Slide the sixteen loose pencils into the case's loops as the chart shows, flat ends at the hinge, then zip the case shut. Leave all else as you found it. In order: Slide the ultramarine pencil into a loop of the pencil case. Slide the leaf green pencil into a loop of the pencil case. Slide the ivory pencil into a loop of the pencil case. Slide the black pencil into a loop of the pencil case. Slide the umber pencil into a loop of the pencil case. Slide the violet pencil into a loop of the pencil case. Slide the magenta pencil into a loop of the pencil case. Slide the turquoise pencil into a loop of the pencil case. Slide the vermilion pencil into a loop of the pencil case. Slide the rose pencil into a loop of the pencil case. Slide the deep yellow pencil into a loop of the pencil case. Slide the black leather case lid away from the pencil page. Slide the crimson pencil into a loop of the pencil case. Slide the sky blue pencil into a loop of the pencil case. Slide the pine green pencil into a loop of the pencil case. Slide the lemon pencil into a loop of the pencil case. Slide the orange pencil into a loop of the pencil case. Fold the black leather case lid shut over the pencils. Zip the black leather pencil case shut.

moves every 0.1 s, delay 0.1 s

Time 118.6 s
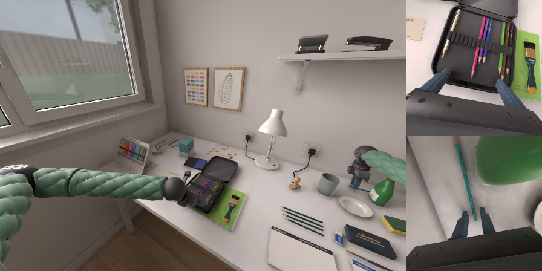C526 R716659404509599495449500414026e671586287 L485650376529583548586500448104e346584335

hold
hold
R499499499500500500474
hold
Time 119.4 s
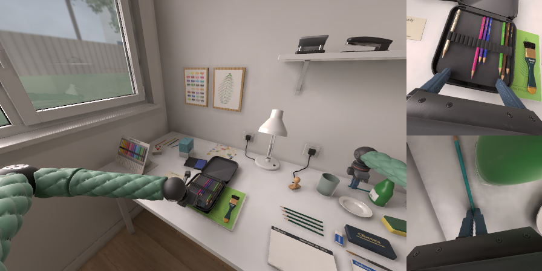C526 R716660404509599495449500414007e671587288 L486650376529583548586500448104e346584336

R500490500
R499479501500498500500
R492465499500491500500
R482456496500483500500
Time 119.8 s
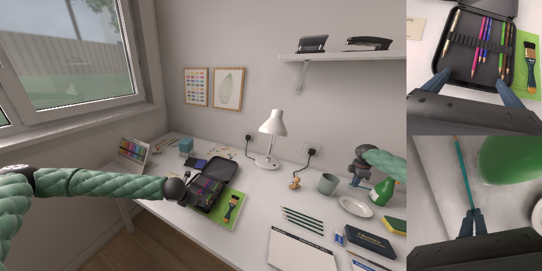C526 R715655405509599495452500412007e671586288 L485650376529583548586500448104e346584335

R468454491500475500500
R454457488500468501500e514486477
R446463486500464502500e513487477
R444469485499463502500e509492481
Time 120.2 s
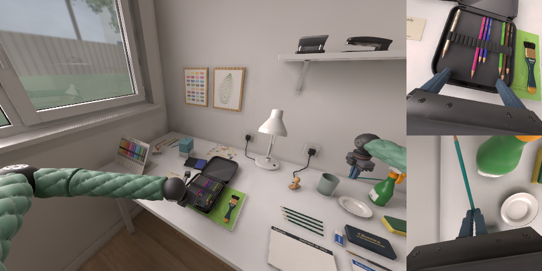C526 R701637401510599500490501401007e678579277 L485650376529583548586500448104e346584336

R441475485499463502500e507494485
R440481485499463502500
R438488485499463502500 L499510500
R436492484499462502500
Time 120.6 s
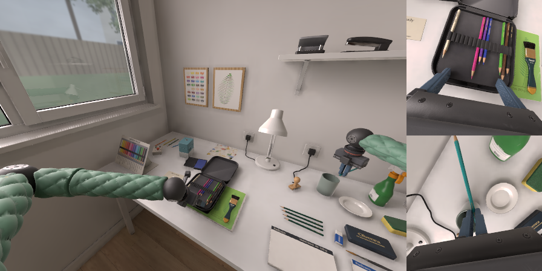C526 R676628395508600504543500410007e683575268 L486650376529583548586500448104e346584336

R436497484499462501500
R435501484499462501500e499502502 L499509500
R435503484498463501500e498502505
R434502484498462501500e496503510
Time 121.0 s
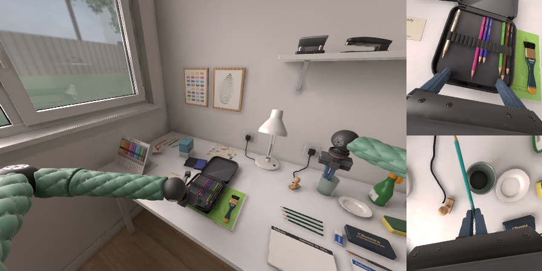C525 R649627388504600506584500446007e684576264 L486650376529583548586500448104e346584336

R433502483498461501500e495506512
R436502484498462501500e494505515
R436502484498463501500
R434502484499462501500
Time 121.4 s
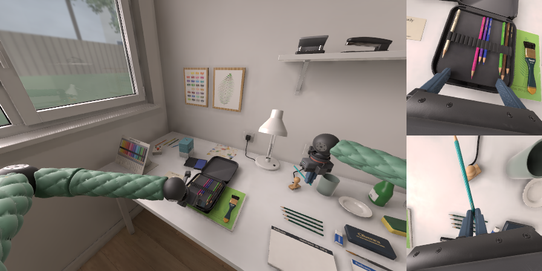C525 R622628382500600505600500500007e683576268 L486650376529583548586500448104e346584336

R435502484499462500500
R435502485499462500500
R435502489498463500500e481508536
R436503495499463499500e477507541
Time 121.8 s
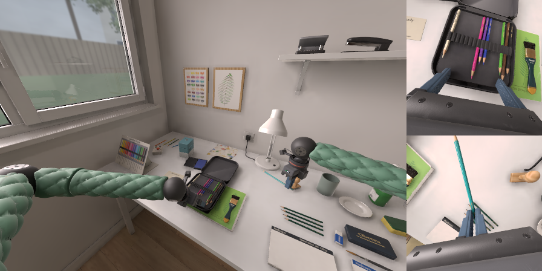C526 R595630375498600503585500553007e679580277 L486650376529583548586500448104e346584336

R434504502499463499500e471508548
R435504509499463499500e467508551
R438504517499465500500e462508552
R439505523500466500500e458507552
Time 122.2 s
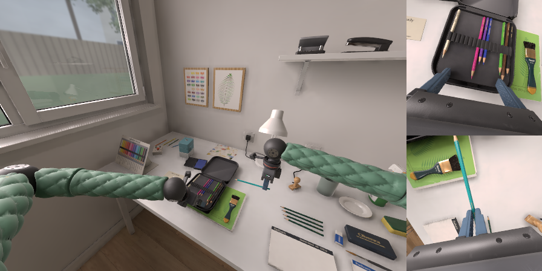C526 R568632378499600500544500590007e668582296 L486650376529583548586500449104e347584336

R441506527500467499500e455505551
R444505530501468499500
R445505532501468499500
R448506534501467499500
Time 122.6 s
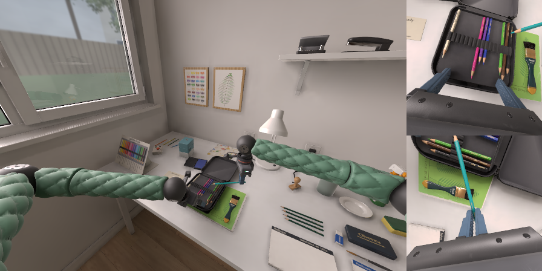C526 R543635390500600499496501600007e649584317 L486650376529583548586500449104e347584336

R454505539501465500500
R463503543501464500500e454495532
R480500547501464499500
R496499549502466499500
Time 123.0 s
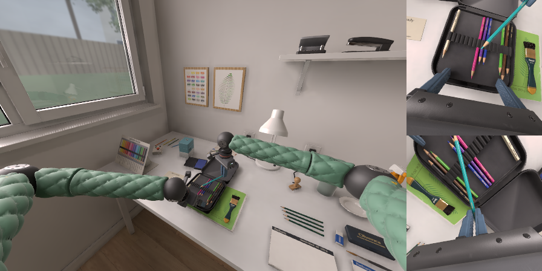C526 R524637407502600500447501585007e629583333 L486650376529582548586500448104e347584336

R509505547502470500500
R515511540502475500500
R514516527501483500500
R508517513501492500500
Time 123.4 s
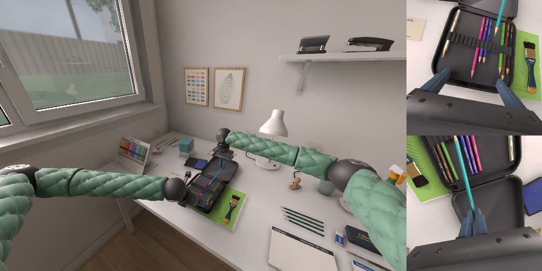C526 R527641425502600502417501556007e620581338 L487650375529582548586500448104e347584335

R504510504
R503503500 L499510499
R502500499
L499509499
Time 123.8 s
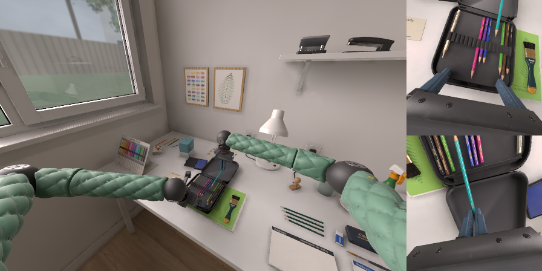C526 R528645427502600502415500553007e618583338 L486650375529582549586500448104e347584335

hold
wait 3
R503499499
hold
hold
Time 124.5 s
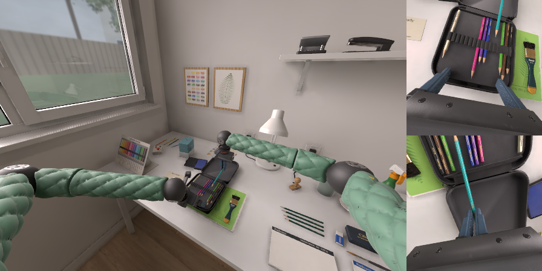C526 R529645427502600502415500553007e619584338 L486650375529582549586500448104e347584335

hold
R500500498
R499503495
R497505491500499501500
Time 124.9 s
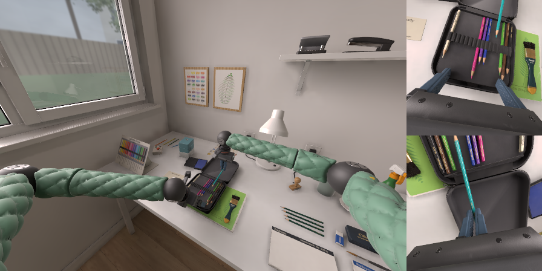C526 R529645427502600502415500553007e619584338 L486650375529582549586500448104e347584335

R494505488499499501500
R492504486498500502500
R492503486497500502500
R494501488
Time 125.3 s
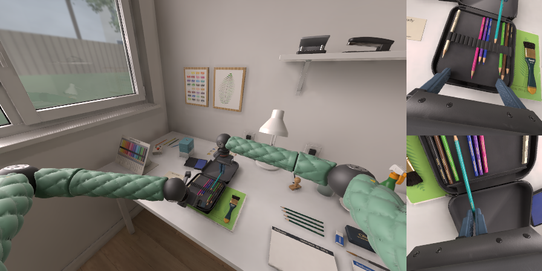C526 R526648422500600501415500552007e620586337 L486650375529582549586500448104e347584335

R494500489498500501500
R494500489
R494500489
R494500488
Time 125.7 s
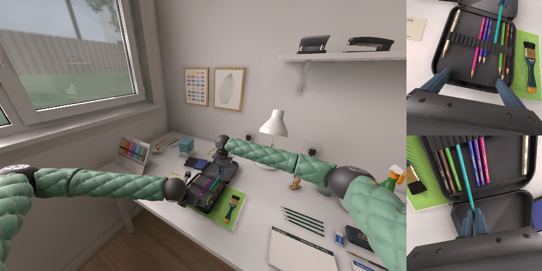C526 R523648418499600499415500552007e620587337 L486650375529582549586500448104e347584335

R493500487
R493500487
R493500487
R493500487
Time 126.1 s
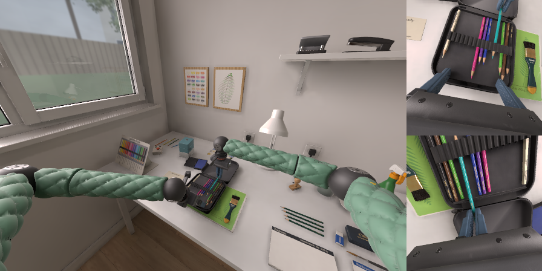C526 R521648414499600499415500552007e621588336 L486650375529582548586500448104e347584335

R493500487
R494499487
R494499487 L500509500
R494499487
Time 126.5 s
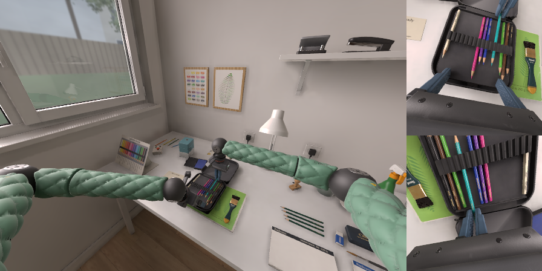C526 R518649409499600499415500552007e621589336 L486650375529582548585500448104e347584335

R493499487
R493499488499500501500
R493499488
R494499488
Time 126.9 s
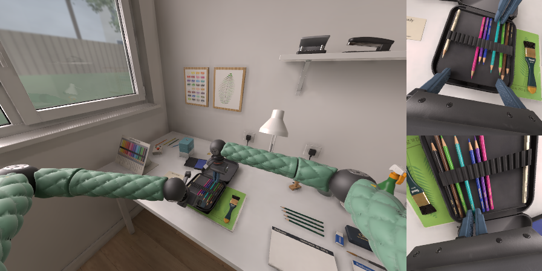C526 R516649405498600498415500553007e621590336 L486650375529583548585500448104e347584335

R494499488499500500500
R495499489
R497499493
hold
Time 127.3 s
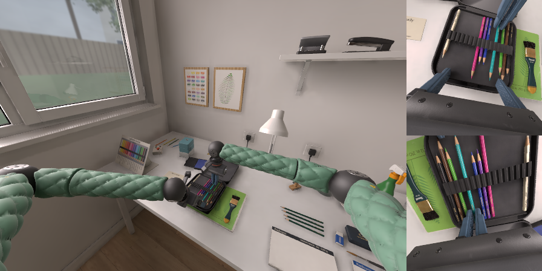C526 R513649401498600498415500553007e621591335 L486650375529583548585500448104e347584335

hold
R501499499
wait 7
R501499499500500500510
R501499499500500500509
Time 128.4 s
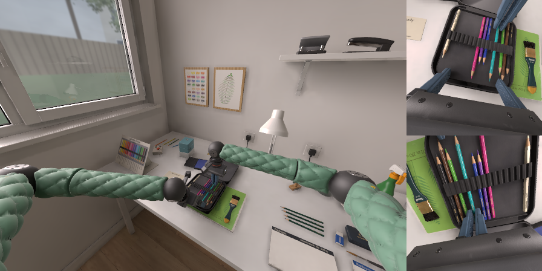C526 R514649401498600497415500553007e621591335 L486650375529583548585500448104e347584335

hold
hold
hold
R500493499
R499484498500499500484
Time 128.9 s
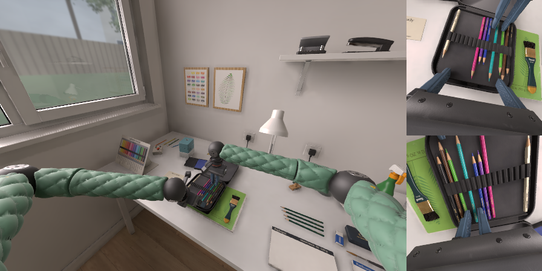C526 R514649401498600497415500553016e621591336 L486650375529583548585500448104e347584335

R501476492
R503471484
R508474471
R511484458
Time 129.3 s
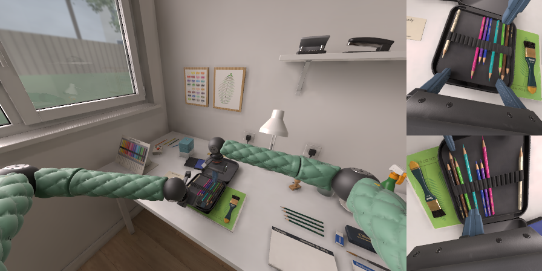C526 R514641398498600497415500552000e623588335 L486650375529583548585500448104e347584335

R513492452e524500485
R513494451e524500484
R509496461
R507497472
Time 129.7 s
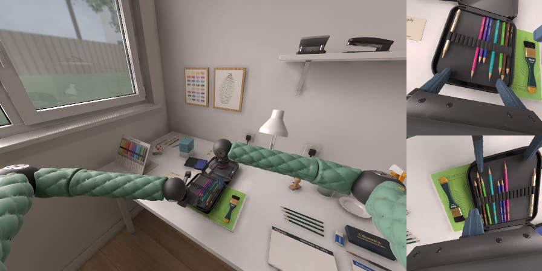C526 R518636380498600498415500552000e634586329 L486650376529583548585500448104e347584335

R504498485
R502499494
hold
hold
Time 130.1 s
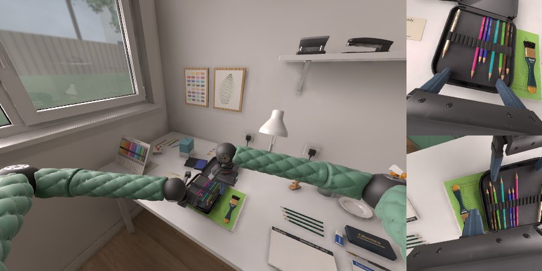C526 R520635372498600497415500552000e637587326 L486650376529583548585500448104e347584336

hold
R501497500 L500507500
R501491500e499493501 L500502500e504498503
R500484499e499486501 L500494500e504490503
R500478498e499481501 L500484500e504484502
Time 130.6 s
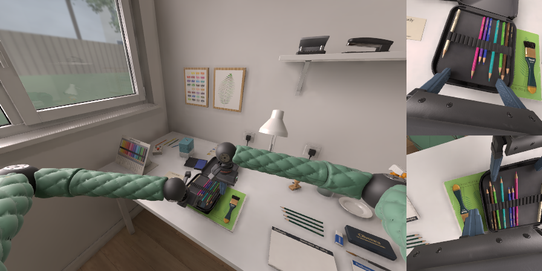C526 R520635372498600497415500552000e637586326 L486651375529583548585500448104e347584335

R500474498e499480501 L501474498e503479502
R501473498e499479501 L501472498e502478502
R501476498e498481501 L501475498e502479502
R501480499e498484501 L501479499e502482502
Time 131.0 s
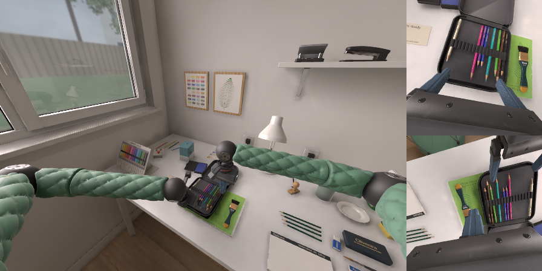C526 R520633371498600497415500552000e638585326 L486651375528583548586500449104e347584335

R501482500e498485501 L501482500e502483502
R501483499e498485500 L501483499e502484501
R501480499e498483500 L501479498e502482501
R500476499e498480501 L501476499e502479501
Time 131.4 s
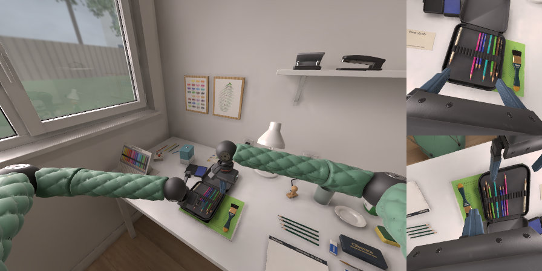C526 R520633371498600497415500552000e638585326 L486651375528583548586500449104e347584335

R500475498e498479501 L501475499e502477502
R501476498e498480501 L500476499e502478502
R501480499e498482501 L501479499e502481502
R501481499e498483501 L501481499e502482502
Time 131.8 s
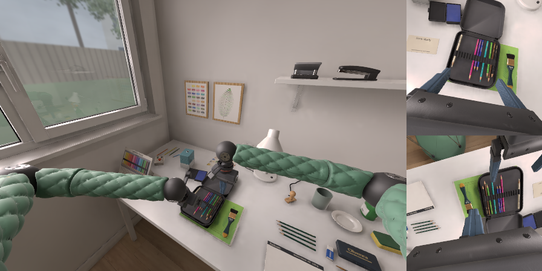C526 R520633371498600497415500552000e638585326 L486651375528583548586500449104e347584335

R501481499e498483501 L501481499e502482502
R501484499e498485500 L500484499e502484501
R500490499e498491500 L501490498e502491501
Le503496502
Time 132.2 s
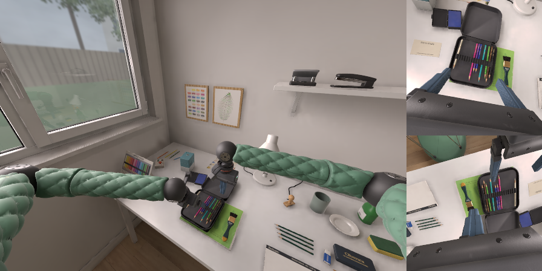C526 R520634371498600497415500552000e638586325 L486652375528583548586500449104e347584335

L501499499
hold
hold
R501498498
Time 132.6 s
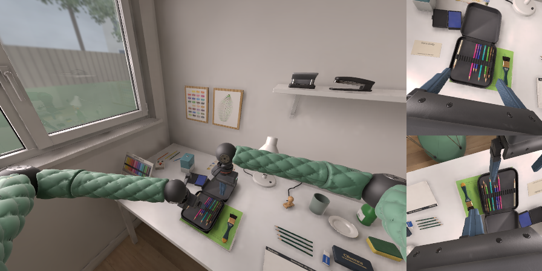C526 R520636371498600497415500552000e637586325 L486653375528583548586500449104e348585335

B500502498
B500507493
B500514485
B500522477
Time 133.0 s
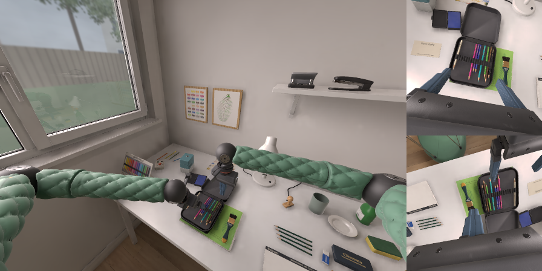C526 R520635371498600497415500552000e637586325 L486653375528583548586500449104e347585335

B500530469
B501536463
B501543456
B501547451
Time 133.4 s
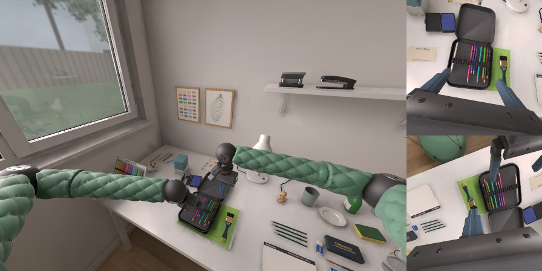C526 R520635371498600497415500552000e637586326 L486653375528583548586500449104e347585335

B502552445
B502555444
B502558441
B502558439
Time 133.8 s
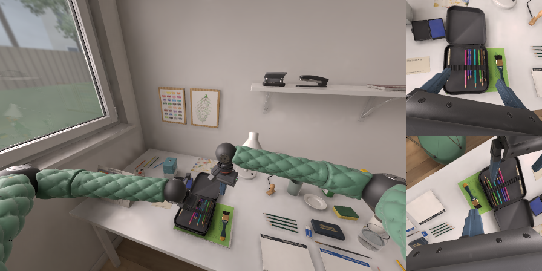C526 R520635371498600497415500552000e637586326 L486653375528583548586500449104e347585335

B502559438
B502558440
B502554444
B502552445
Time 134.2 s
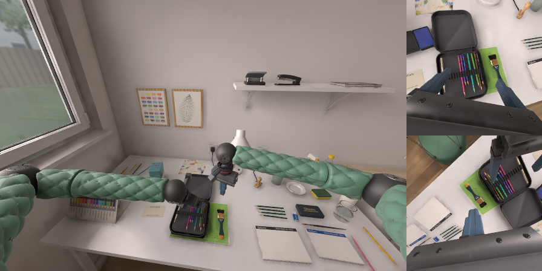C526 R520635371498600497415500552000e638586325 L486653375528583548586500449104e348585335

B502548449
B501542457
B501537463
B500529470
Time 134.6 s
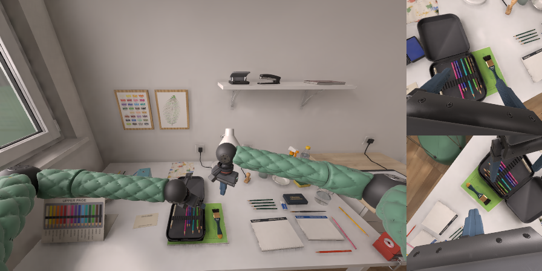C526 R520636371498600497415500552000e638586325 L487653375528583548586500449104e348585335

B500523476
B500515485
B500507492
hold
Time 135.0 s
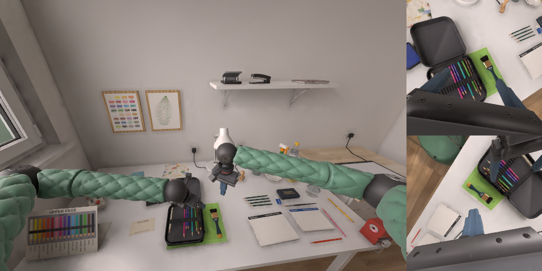C526 R521635371498600497415500552000e639586325 L487653375528583548586500449104e349585335

hold
hold
hold
hold
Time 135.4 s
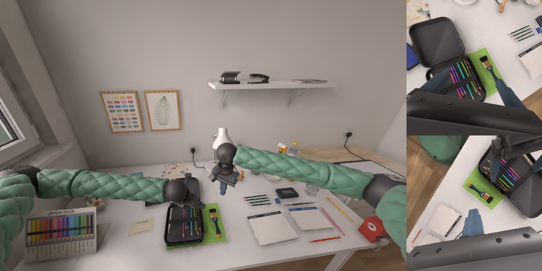C526 R520635371498600497415500552000e637586325 L486653375528583548586500449104e347585335

hold
hold
hold
R502490498500500500526 L501491499
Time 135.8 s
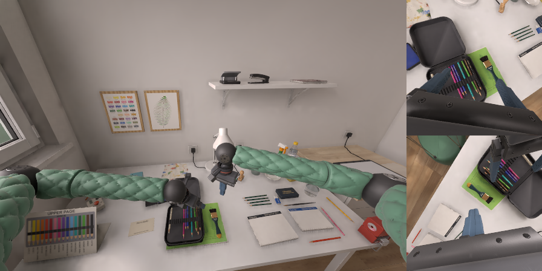C526 R520635371498600497415500552000e638586325 L486653375528583548586500449104e348585335

R502482498 L500484498500499500500
R508478498500502500500 L498479495499497501500
R517481496500503500500 L497481491497493502500
R530493495501505500500 L495493485495488503500
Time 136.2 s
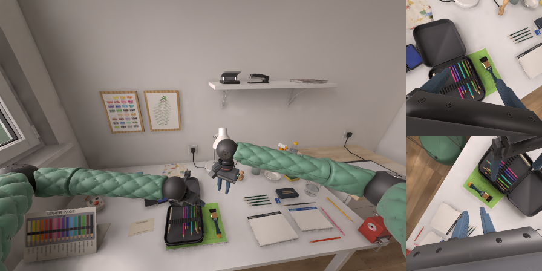C526 R521630371498600497415500553026e639584325 L486648374527584548587500450104e347583335

R541507494501508500500 L492506479493483503500e511506508
R550517493500510500500 L489518473490477503500e512512508
R556521492500510500500 L487525467488473503500e513518507
R556523491500510500500 L487526467488474503500
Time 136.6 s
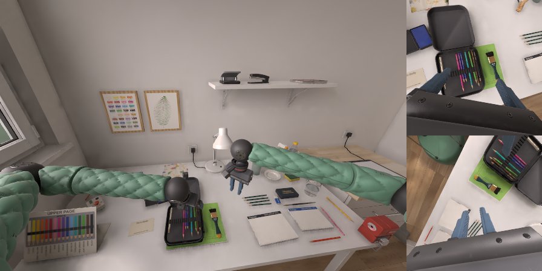C526 R537631369498600498421500562026e651584314 L482649366512589543596499473104e351584338

R556523491500511499500 L488522471489477502500
R555523491500511499500e530503460 L492515479492483500500
R556523492501511500500e529501458 L494510485495489500500
R557523492501511500500 L497504492497495500500
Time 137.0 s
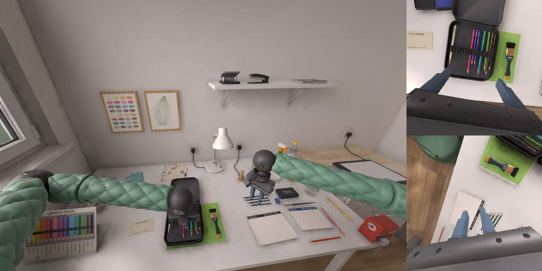C526 R561642366498600498432500573026e666586296 L476659355498595531600500506104e353592338

R555522492500510499500 L499501497
R555522492500510499500
R555523492500511499500 L499500500500500500500
R555523492500511500500e516497465
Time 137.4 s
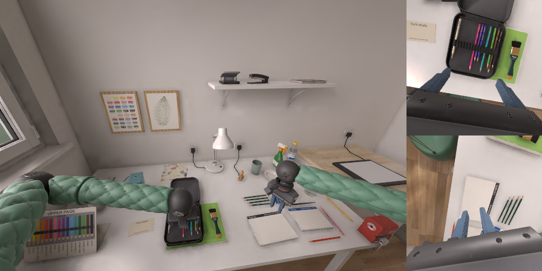C526 R585652363498600499444500583026e677586276 L476661353497596528599500511104e352594338

R555522492501511500500
R556522491501511499500
R555522491500511499500
R556522492500511499500
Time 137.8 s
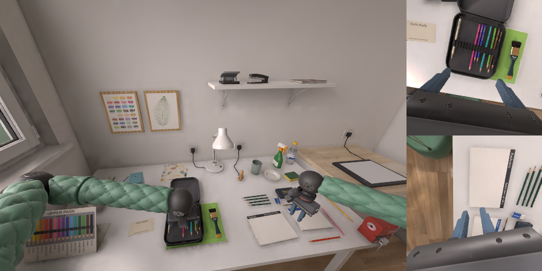C526 R609663359498600500459500591026e684584260 L475661353497596528599500511104e352594338

R555523492500510499500
R554522492500510499500e505497481
R553521492501510499500e504496484 L499499499
R551521492501510499500
